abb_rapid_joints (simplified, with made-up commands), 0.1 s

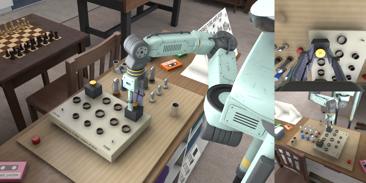R joints 74 101 -70 131 111 -97 -116, 560 -36 134, 0 0 -100, 6 100 0, 36. Torso joints 603. Base. Camera 170 595 785, 40 -67 -62, -84 -54 4
MoveAbsJ [73.9,100.8,-70.1,131.0,111.2,-97.4,-116.0], v10, fine, tool0;
g_MoveTo 36.2;
Set_torso [603.2];
Set_base [0.0,0.0,0.0];

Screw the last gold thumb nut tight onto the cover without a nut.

MoveAbsJ [74.1,101.1,-70.5,131.1,111.2,-96.9,-112.6], v20, fine, tool0;
g_MoveTo 26.3;
Set_base [-0.2,-0.1,0.0];
